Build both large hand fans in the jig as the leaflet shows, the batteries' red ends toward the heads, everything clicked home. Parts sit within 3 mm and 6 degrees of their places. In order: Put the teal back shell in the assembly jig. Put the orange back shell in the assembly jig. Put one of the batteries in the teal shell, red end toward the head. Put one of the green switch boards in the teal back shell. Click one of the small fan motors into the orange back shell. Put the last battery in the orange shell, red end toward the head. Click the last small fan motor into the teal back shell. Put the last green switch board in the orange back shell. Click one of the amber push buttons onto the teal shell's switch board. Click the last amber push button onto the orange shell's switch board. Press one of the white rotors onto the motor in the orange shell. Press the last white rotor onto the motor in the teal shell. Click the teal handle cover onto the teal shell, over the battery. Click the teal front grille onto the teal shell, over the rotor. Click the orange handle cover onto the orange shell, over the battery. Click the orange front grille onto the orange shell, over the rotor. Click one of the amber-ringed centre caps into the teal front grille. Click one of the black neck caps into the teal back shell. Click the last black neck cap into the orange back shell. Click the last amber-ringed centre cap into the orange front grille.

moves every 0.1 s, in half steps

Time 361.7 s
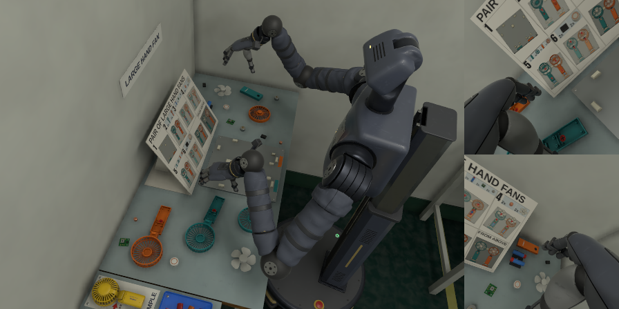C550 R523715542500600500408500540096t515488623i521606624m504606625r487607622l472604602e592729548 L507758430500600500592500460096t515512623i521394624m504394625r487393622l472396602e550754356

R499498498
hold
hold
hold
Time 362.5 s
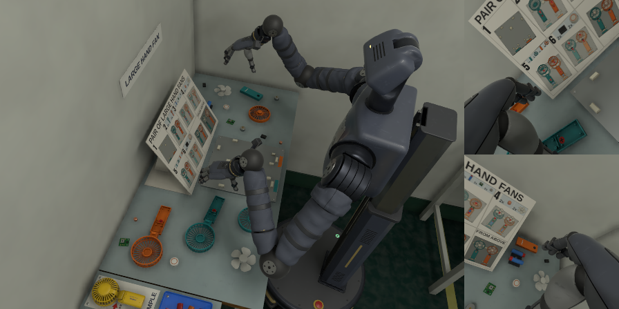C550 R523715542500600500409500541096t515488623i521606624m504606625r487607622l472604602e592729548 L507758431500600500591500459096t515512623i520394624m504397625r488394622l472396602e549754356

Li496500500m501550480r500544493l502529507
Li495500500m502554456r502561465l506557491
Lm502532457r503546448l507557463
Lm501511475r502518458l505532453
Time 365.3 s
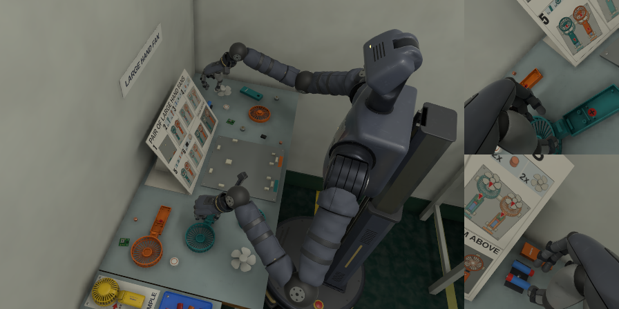C550 R494758558501600500404501527027t515525624i524567626m506568625r490540566l479539559e593734545 L497775407500600500593500463017t516479624i516436624m506456573r490459566l478461559e565747334

R446576528501492502500t500507498i499495498m500494498r500500498l500500499 Lt499499500i499497501m500500501
R447576526501492502500t500501500i500499500m500499500r499500500l500499500 Lt499502501i499492502r500500501l500500501
R456564521501494502500t500506499i500498499m500497499r500500499l500500499 Li500497500
R467546516t500498501i500503501m500502501r500500501l500500501 Lt500499500
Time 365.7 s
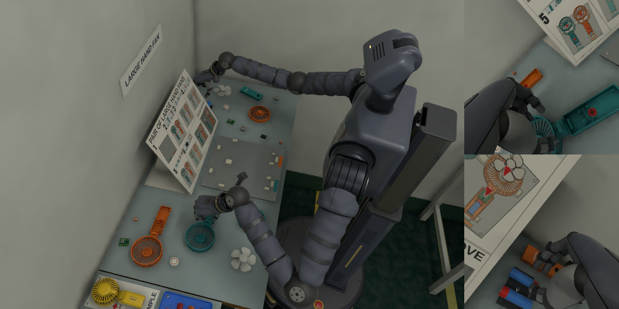C550 R484773564501600499403501523020t515530623i524564625m506565625r490540565l479539559e585732540 L497776407500600500593500463022t515480625i515428625m506456575r490459566l478461560e565747334

R479524508502498501500
R492508502
R500500500501500502500
R502500499
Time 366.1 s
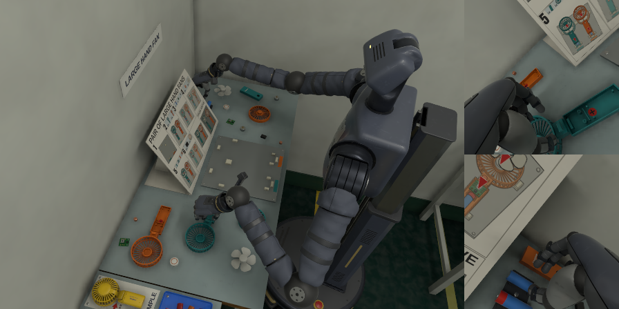C550 R482775564500600500402500522025t515527624i523567626m506566625r490540566l479539560e582730538 L497775407500600500593500463022t515479624i515428625m506456575r490459566l478461560e565747334

hold
hold
L500518500
L501536502
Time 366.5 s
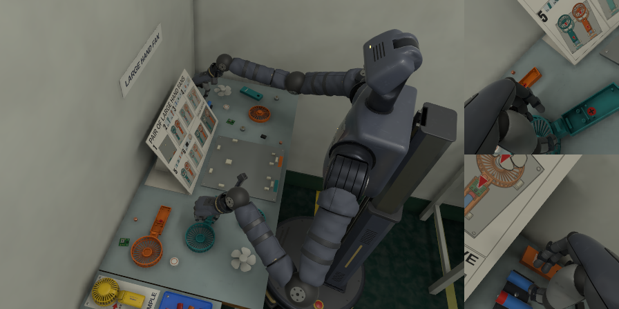C550 R482775564500600500402500522025t515527624i523567626m506566625r490540566l479539560e582730538 L497778407500600500593500463022t515479624i515428625m506456575r490459566l478461560e565748334

R500500500 L501544502
L500544500
L502538499
L502524499502500499500
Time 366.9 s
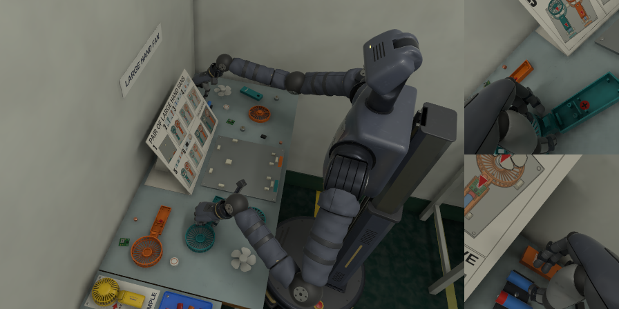C550 R482775564500600500402500522025t515527624i523567626m506566625r490540566l479539560e582730538 L497786407500600500593500463022t515479624i515428625m506456575r490459566l478461560e569750335

L500512500
hold
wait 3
Lt500495500i500504500
hold
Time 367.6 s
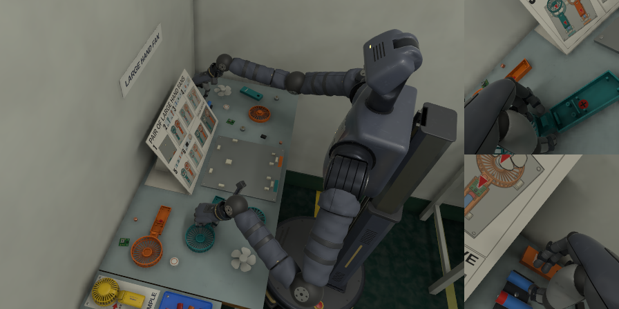C550 R482775564500600500402500522025t515527624i523567626m506566625r490540566l479539560e582730538 L497788408500600500593500463022t515479624i515428625m506456575r490459566l478461560e569750335

Lt500495500i500504500
Lt500496500i500504500
Lt500496500i500504500
Lt500496500i500504500
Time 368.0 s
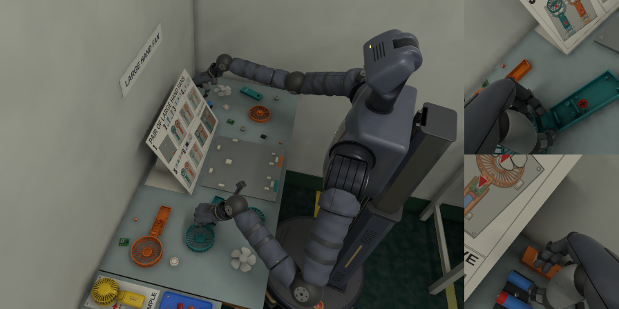C550 R482775564500600500402500522025t515527624i523567626m506566625r490540566l479539560e582730538 L497788408500600500593500463012t515472625i516433625m506456575r490459566l478461560e569750335

Lt500499500i499500500
Lt500492498i500507498m500500498r500500499l501500499
Lt501485495i502515495m500500497r500500497l501500497
Lt502480493i503519493m500500497
L503490503m500500497r500500497l501500497
L507470509498504501500i503519494m500500497r500500497
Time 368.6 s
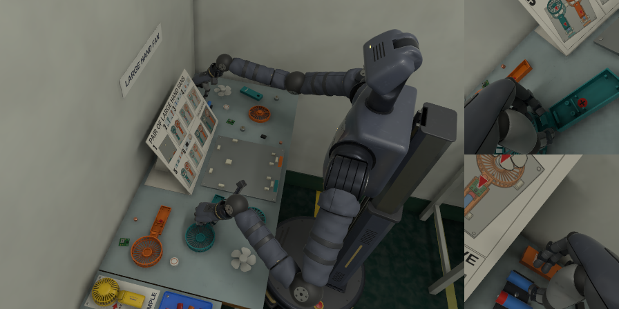C550 R482775564500600500402500522025t515527624i523567626m506566625r490540566l479539560e582730538 L497787408500600501593500463009t515470624i515435625m506456571r490460563l479461557e569750335

L512462520498514501500m500500497r500500497l500500498
L518470534500526500500m500500497r500500497l500500498
L523480545500534500500
L526488549500538500500m500500497r500499497l500499498
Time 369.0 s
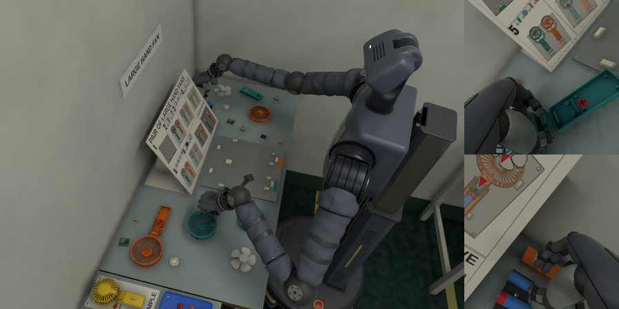C550 R482775564500600500402500522025t515527624i523567626m506566625r490540566l479539560e582730538 L502780416500600499583500445009t515470624i515435625m506456567r490460560l479461554e564748335

L528494548501538498500
L528496548501538498500m500500497r500499498l500499498
L526496549500538500500
L527496551500538500500m500499498r499499498l500499499
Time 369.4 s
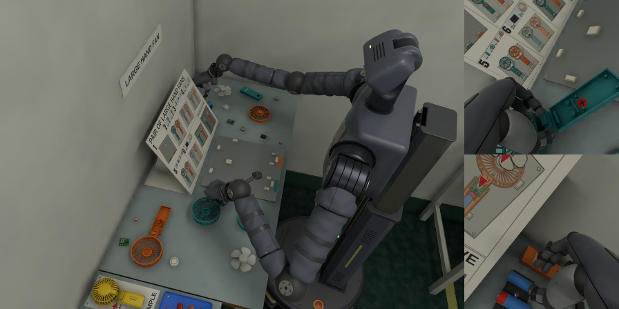C550 R482775564500600500402500522025t515527624i523567626m506566625r490540566l479539560e582730538 L508779427500600499563499423009t515470624i515435625m506456564r490459557l478459552e559747337

L529498550502538499500
L528498548502538499500
L528498548500536500500
L526498549500536500500
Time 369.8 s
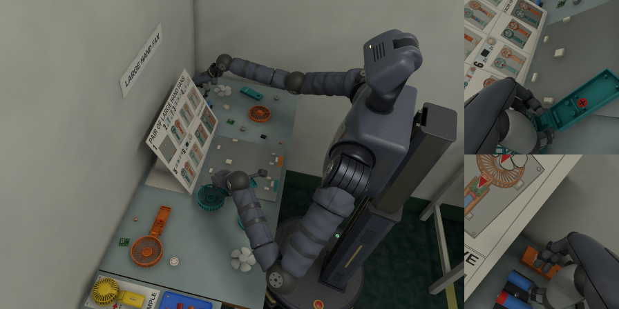C550 R482775564500600500402500522025t515527624i523567626m506566625r490540566l479539560e582730538 L515779438500600499539499408010t515470624i515435625m506455563r490458556l478459551e553748343

L526498549500538500500
L529498550502538499500
L529498550502538499500
L528498548500538500500
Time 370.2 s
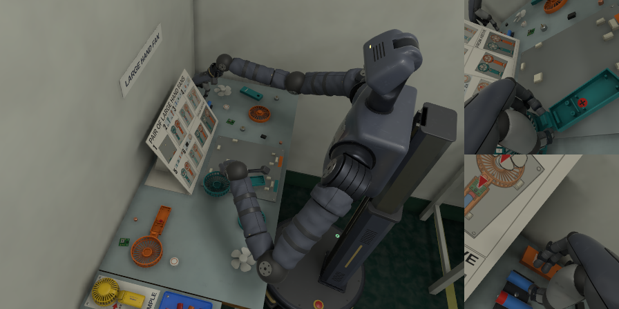C550 R482775564500600500402500522025t515527624i523567626m506566625r490540566l479539560e582730538 L521779449500600500510500401010t515470624i515435625m506455563r490458556l478459551e547749351

L526500549500536500500
L526504549500536500500
L525508543502534499500
L520516534502530499500
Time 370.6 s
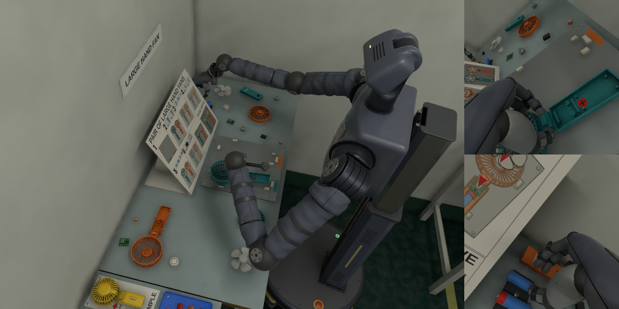C550 R482775564500600500402500522025t515527624i523567626m506566625r490540566l479539560e582730538 L526780458500600500483500401010t515470624i515435625m506455563r490458556l478459551e541751361

L512516521500520500500t501482495r500499500
hold
L501500502
hold
hold
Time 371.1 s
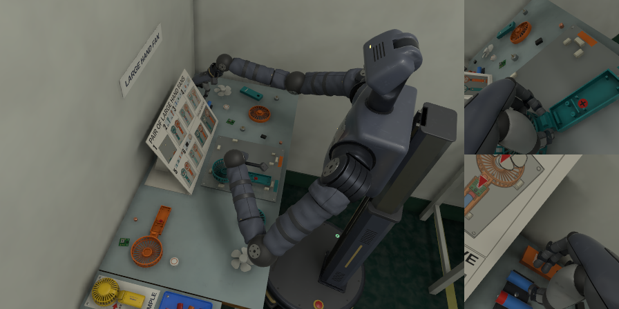C550 R482775564500600500402500522025t515527624i523567626m506566625r490540566l479539560e582730538 L527782460500600500477500403010t515470624i515435625m506455563r490457556l478459551e540751364

hold
L501504498
L503510497
L501512498
L499512498
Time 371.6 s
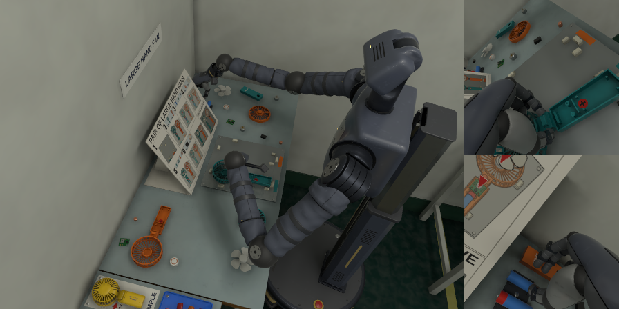C550 R482775564500600500402500522025t515527624i523567626m506566625r490540566l479539560e582730538 L528783460500600500478500403010t515470624i515435625m506455563r490457556l478459551e541752363

L500510500
L502508499
L502508499
L500506500
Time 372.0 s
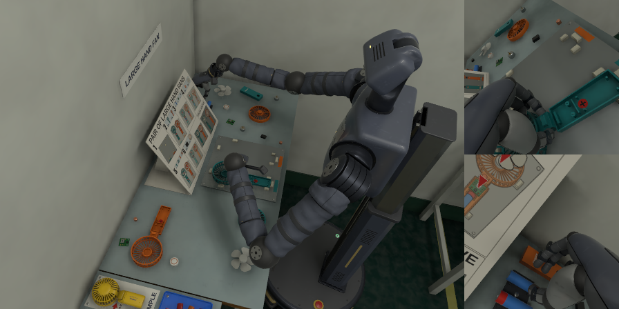C550 R482775564500600500402500522025t515527624i523567626m506566625r490540566l479539560e582730538 L528786460500600500478500403010t515470624i515435625m506455563r490457556l478459551e542752363

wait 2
L500500500t501486496i502514496
L500498500t500495499i500505499
Lt500501500i500499500
Lt500502500i500498500
L500496500t500503500i500497500
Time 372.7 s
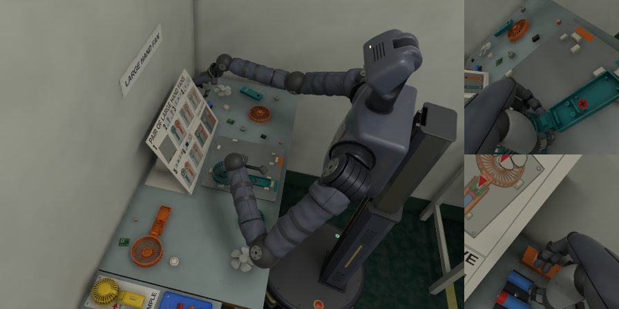C550 R482775564500600500402500522025t515527624i523567626m506566625r490540566l479539560e582730538 L528786460500600500478500403013t515472624i515433625m506455563r490457556l478459551e542752363

L500490500t500504500i500496500
L500470500500496500500t500506500i500495500m500501505r500501502l500501502
L498448499500490500500i500497500m500500506r500502506l501502505
L489428491500480500500m500500506r500500505l500501504
